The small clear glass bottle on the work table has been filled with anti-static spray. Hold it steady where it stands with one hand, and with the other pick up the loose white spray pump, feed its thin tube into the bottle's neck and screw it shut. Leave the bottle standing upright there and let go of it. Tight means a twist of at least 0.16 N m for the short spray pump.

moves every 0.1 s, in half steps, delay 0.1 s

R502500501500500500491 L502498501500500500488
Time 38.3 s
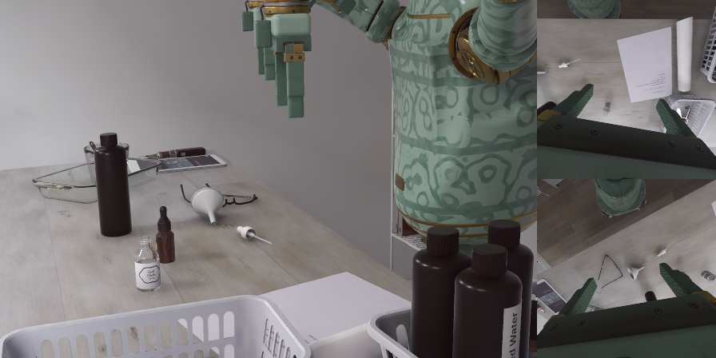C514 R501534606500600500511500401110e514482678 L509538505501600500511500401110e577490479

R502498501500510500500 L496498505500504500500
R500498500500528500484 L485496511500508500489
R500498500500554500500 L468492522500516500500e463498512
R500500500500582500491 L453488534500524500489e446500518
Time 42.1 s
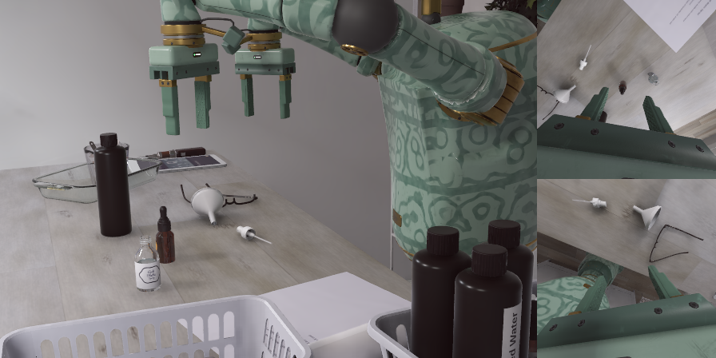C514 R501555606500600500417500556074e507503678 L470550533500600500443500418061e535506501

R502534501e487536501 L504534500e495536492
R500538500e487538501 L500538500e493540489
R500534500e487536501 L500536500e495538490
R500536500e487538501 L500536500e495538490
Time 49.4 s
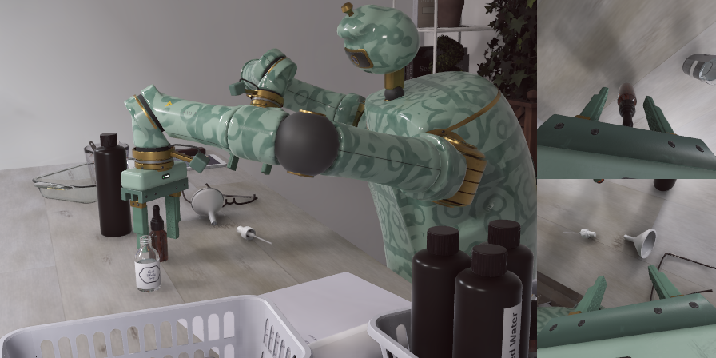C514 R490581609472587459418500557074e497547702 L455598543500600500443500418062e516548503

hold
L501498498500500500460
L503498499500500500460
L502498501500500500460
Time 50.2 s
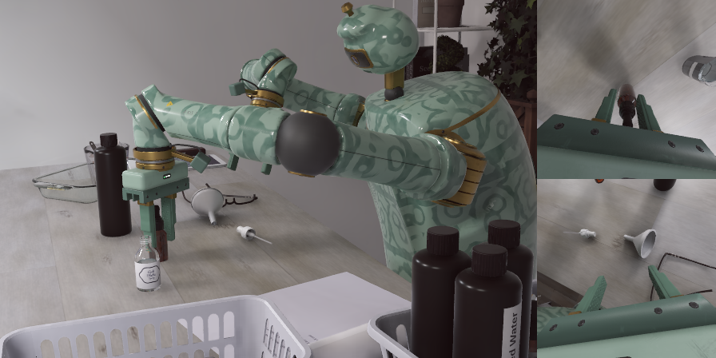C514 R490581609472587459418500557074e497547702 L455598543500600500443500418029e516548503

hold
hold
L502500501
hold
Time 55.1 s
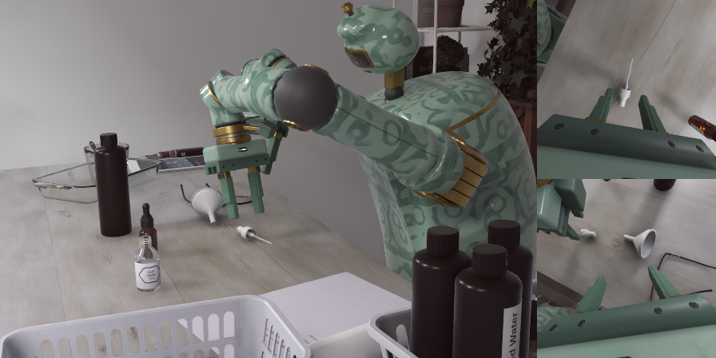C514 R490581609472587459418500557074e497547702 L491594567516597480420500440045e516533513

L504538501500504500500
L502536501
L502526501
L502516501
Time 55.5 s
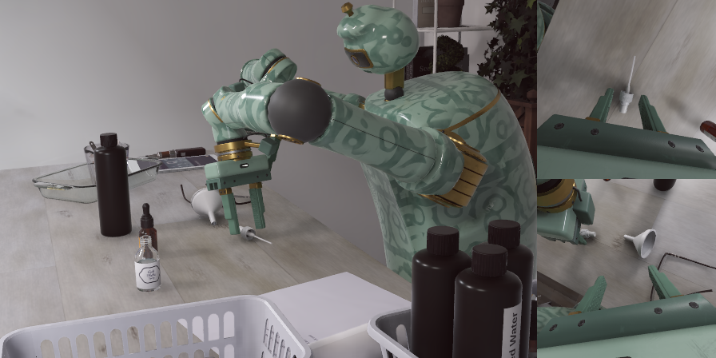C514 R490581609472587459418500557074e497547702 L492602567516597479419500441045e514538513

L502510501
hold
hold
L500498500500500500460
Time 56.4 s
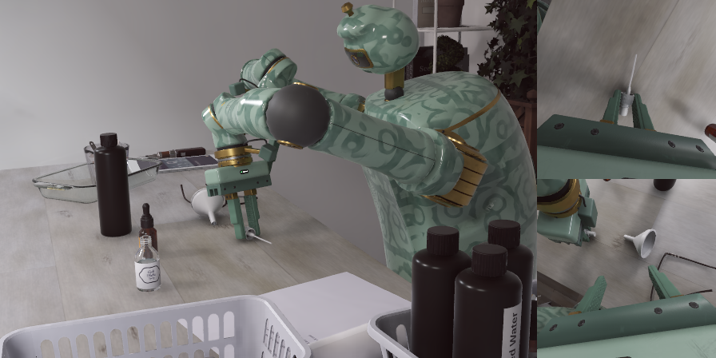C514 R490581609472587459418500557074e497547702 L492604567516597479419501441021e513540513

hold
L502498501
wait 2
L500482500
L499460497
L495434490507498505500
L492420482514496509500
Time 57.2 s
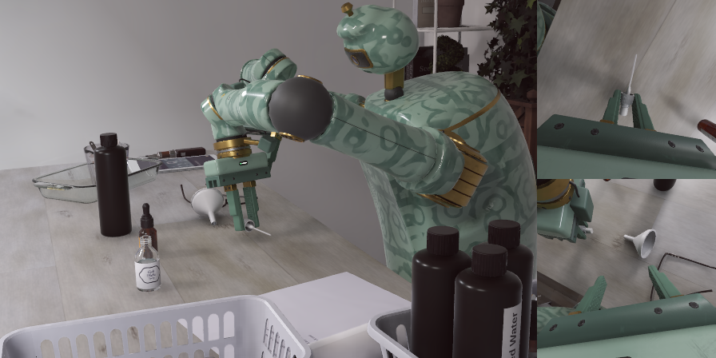C514 R490581609472587459418500557074e497547702 L491598567515597480419501441021e514537513

L486424475520494516500
L480436473525492520500
L476448467528492523500
R499496497 L474452462529492526500
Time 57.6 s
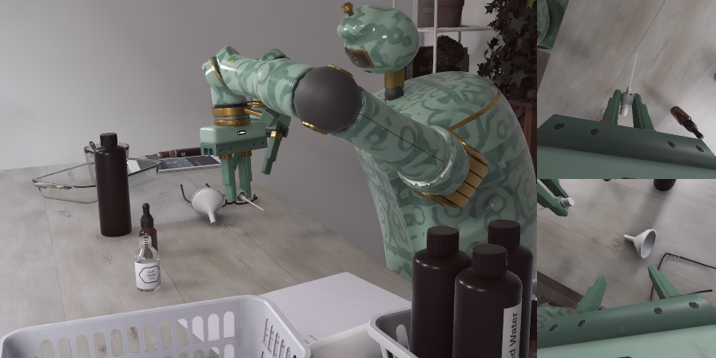C514 R490581609472587459418500557074e497547702 L487583562504600496422500437021e523533504

R496488483494500504500 L472458460529492526500
R491476467488500508500 L469462456529492526500
R482462440482500513500 L467466451529492526500
R475450418475500516500 L464468448528492528500
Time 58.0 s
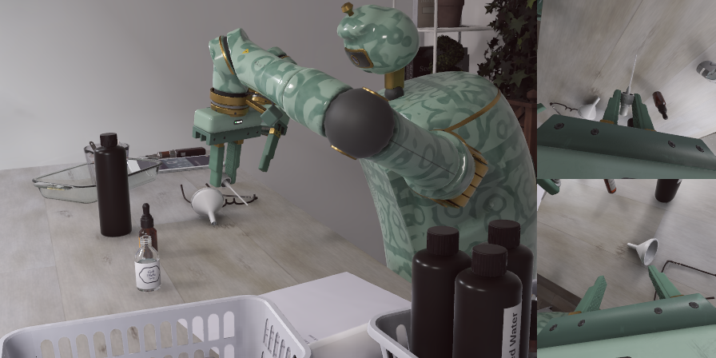C514 R488578604468583454418500557074e497547700 L480574553484597518426500433021e532539490

R472450404471500519500 L465474446526492527500
R470456399471500519500 L465476444526492527500
R468464396474500518500 L463478444526490529500
R469472394474500518500 L463482444526490529500
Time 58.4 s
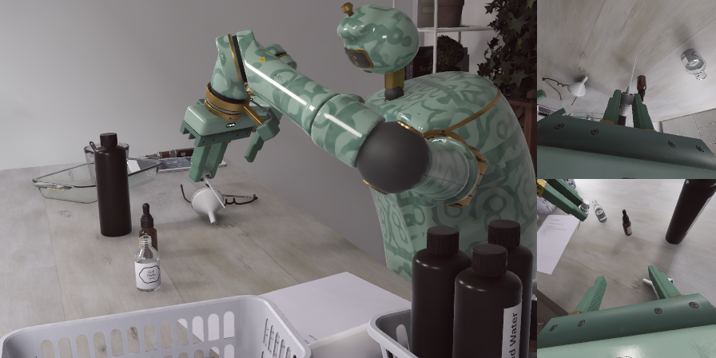C514 R482568584458568440418500557074e492546688 L472569541465587535430500428021e542549480

R470482393475500516500 L463484444526492529500
R470492393477500515500 L465486444525492531500
R469502394480500514500 L467488447525492531500
R470514397481500512500 L468490449525492531500
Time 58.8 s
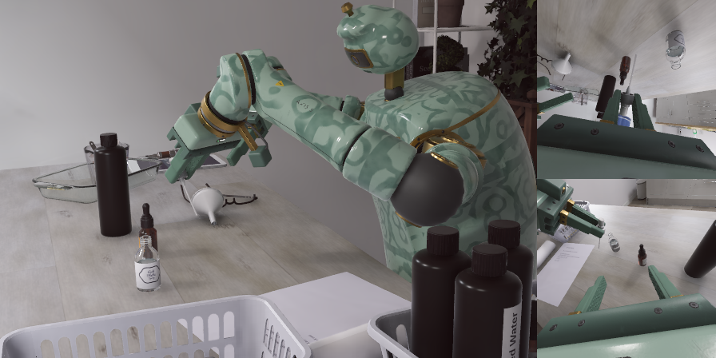C514 R475565561452553430418500557074e488549671 L464566529445569546435500424021e551558474

R471526401481500512500e497540422 L469492452525492531500
R472536404483500511500e501544423 L472492455525492531500
R474546409488500508500e505554425 L477494459523492530500
R474560416491500507500e509564431 L479496464521492529500
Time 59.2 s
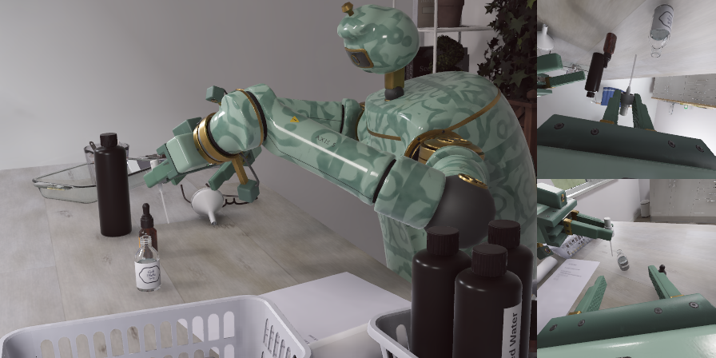C514 R468572540448541425418500557074e487557655 L457564518429546553440500420021e560565470

R476568427492500505500e513564437 L484494475516494525500
R479572437492502504500e516544446 L490496486511494517500
R485562456e514512458 L496498494505496508500
R491542473497500503500e510492474
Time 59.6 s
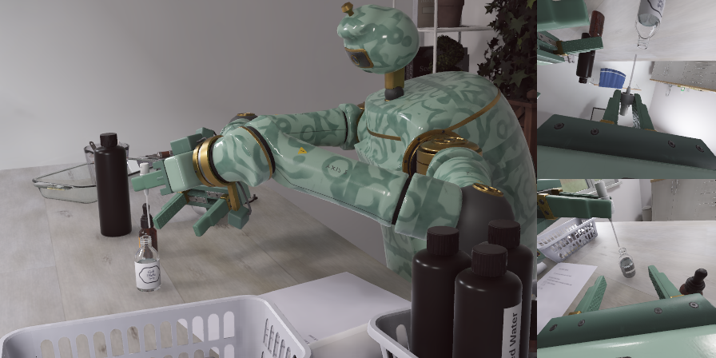C514 R463586525447535423418501557074e490569640 L454564513421529553444500417021e566568469

R495520490e504490489
R498506499500500500500e501496496
hold
R502500501
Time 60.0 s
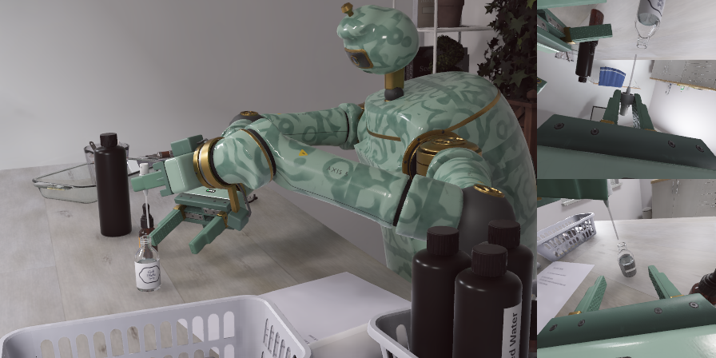C514 R462590522446534423418500557074e491567637 L454564513420528553444500417021e566568469

hold
hold
R493502489
R485506477499498502500
R472510462499496502500
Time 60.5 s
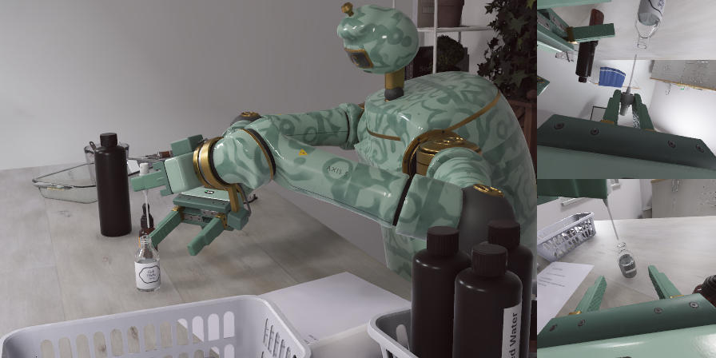C514 R461591521447534423418500557074e491568636 L454564513420529553444500417021e566568469

R463512450497496501500
R466512453
R475512463497498501500
R485506477
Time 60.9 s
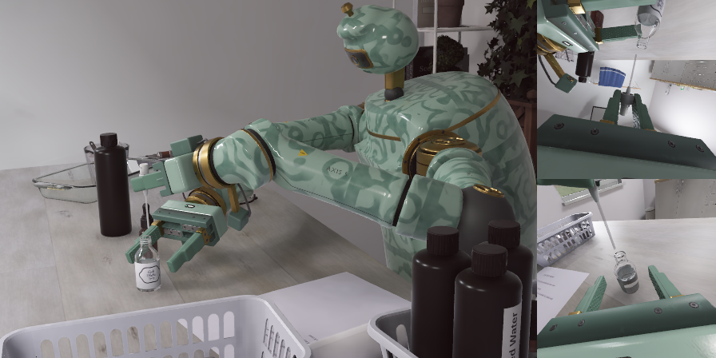C514 R453594510448533421416500555074e498572624 L454564513420529553444500417021e566568469

R492504486
hold
hold
hold
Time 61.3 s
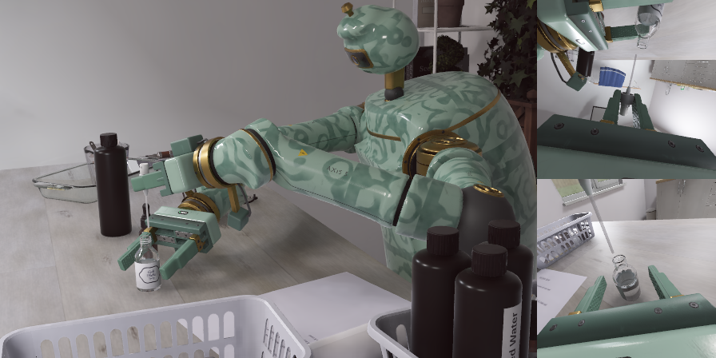C514 R452595508448533421416500555074e499573622 L454564513420529553444500417021e566568469

R500498500500498500470
hold
R502498501500500500500
hold
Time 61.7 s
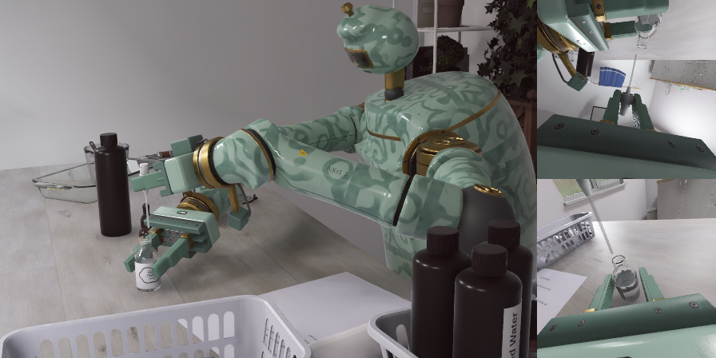C514 R452595508449533420416500554044e499573622 L454564513420529553444500417021e566568469

R502498501500500500460
R499498502500500500460 L500502500
R499498502500500500490 L499506497
R500498500500500500490 L497512497
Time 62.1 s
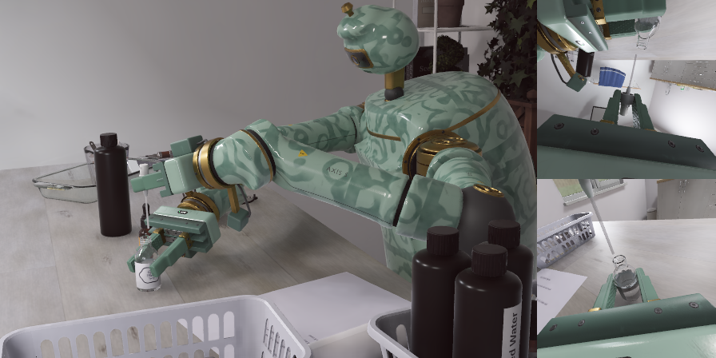C514 R452595509449533420416500554034e499573622 L454564513420529553444500417021e566568469

R502498501500500500490 L495520496
L496532499
L498538499
L500542500
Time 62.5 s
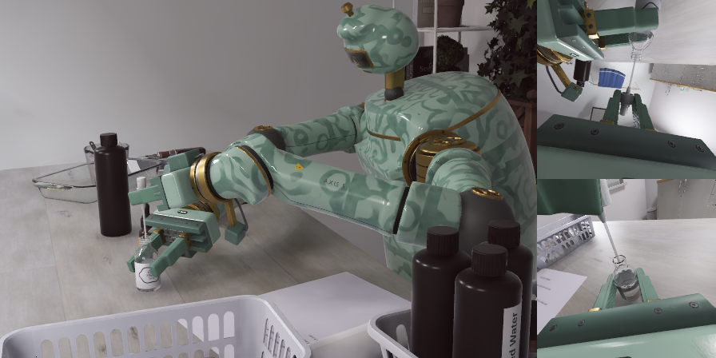C514 R452595509449533420416500554034e499573622 L453570512420529553444500417021e566569469

L502544501
L502538501
L502530501
L502522501
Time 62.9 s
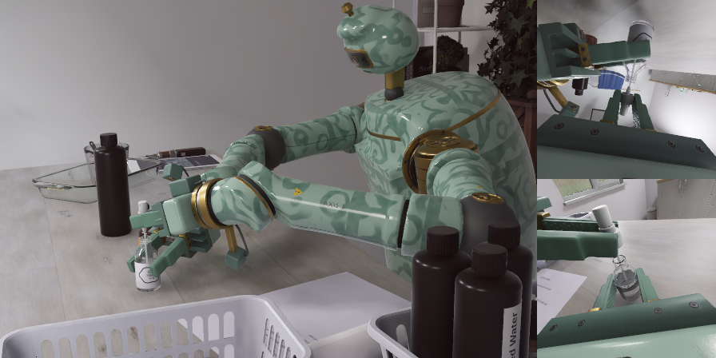C514 R452595509449533420416500554034e499573622 L453579512420528553444500417021e568571469

L502514501
hold
hold
hold
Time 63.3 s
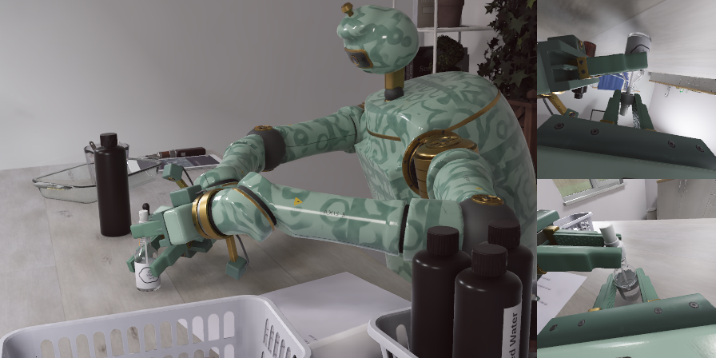C514 R452595509449533420416500554034e499573622 L453582512420529553444500417021e568571469

L501498503
L499500502
L499502502
L501502503
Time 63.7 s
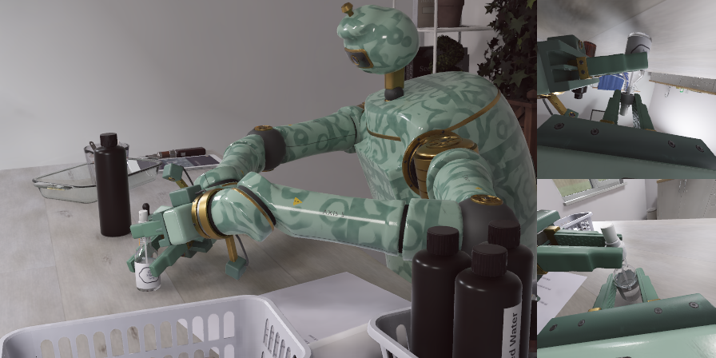C514 R452595509449533420416500554034e499573622 L453582512420529553444500417021e568572469

L502504501
L502506501
L502504501
L502502501
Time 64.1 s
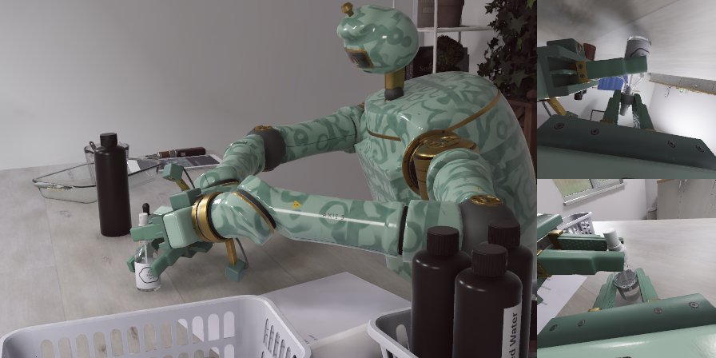C514 R452595509449533420416500554034e499573622 L453583512420529553444500417021e568572469

hold
hold
hold
L502502501
L501506503
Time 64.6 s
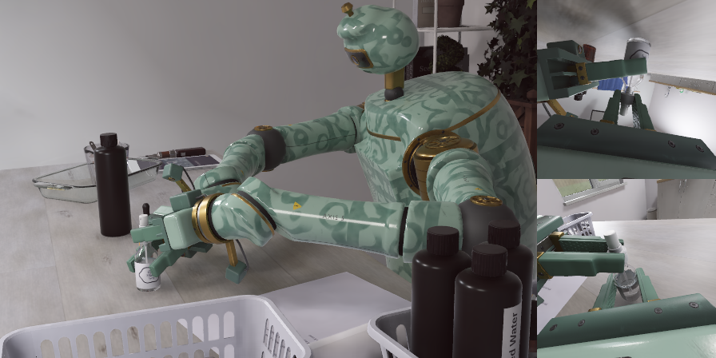C514 R452595509449533420416500554034e499573622 L453583512420529553444500417021e568572469

L501508503
L500506500500502500521
L500504500
hold
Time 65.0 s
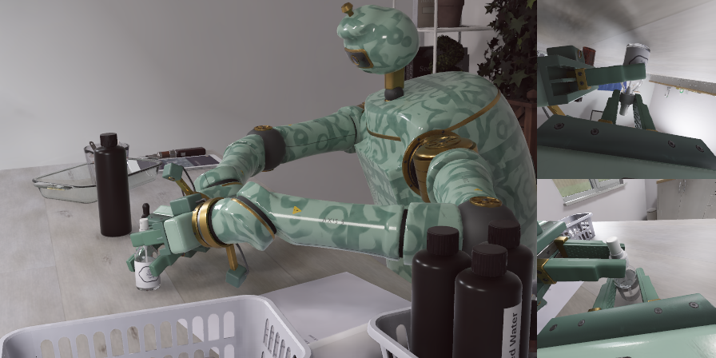C514 R452594509449533420416500554035e499573622 L453585512421529554444500417039e568572469

L502498501
hold
L502498501498500495500
L502500501493500489500
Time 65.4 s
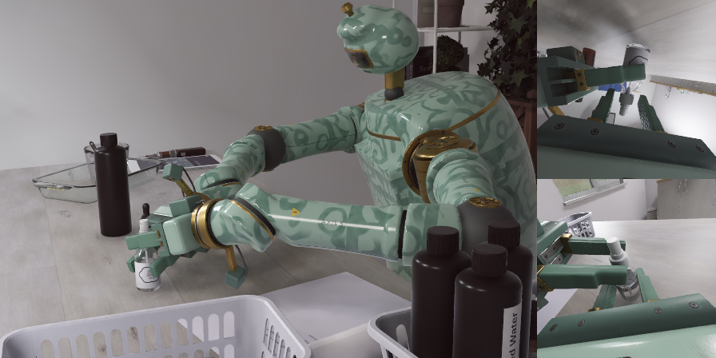C514 R452595509449533420416500554034e499573622 L453585512421529554444500417042e568572469

L502500501487500482500
L502500501482498474500
L500500500480498469500
L501500498478498468500
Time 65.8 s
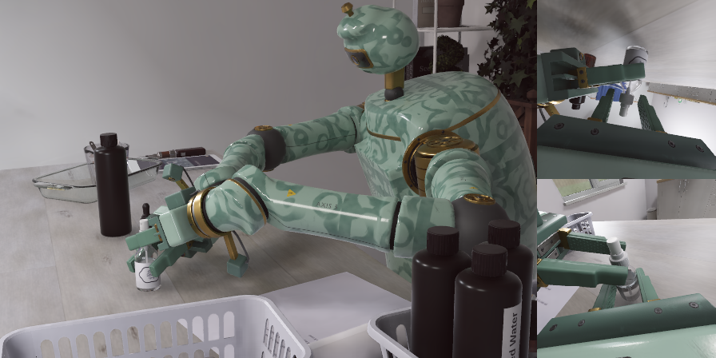C514 R452595509449533420416500554034e499573622 L453586513425543551444500417042e565571469

L501500498478500468500e453476510
L503500499478500466500
L502500501478500466500
L504500501476500467500
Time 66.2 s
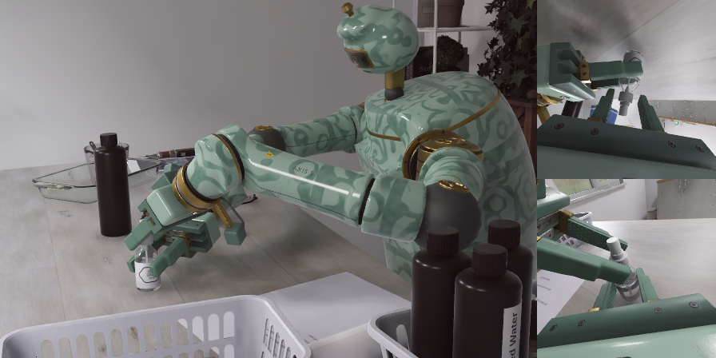C514 R452595509449533420416500554034e499573622 L453586512438567542444500417042e555566472

L502500501476500467500
L503500499478500468500
L503500499478500466500
L504500500477498466500
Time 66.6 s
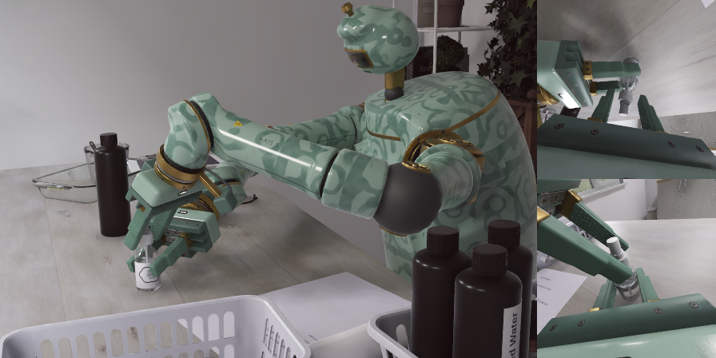C514 R452595509449533420416500554034e499573622 L453586512457585530444500417042e544561476

L503500499476500467500
L503498499478500468500
L503498499478500468500
L503498499478500468500
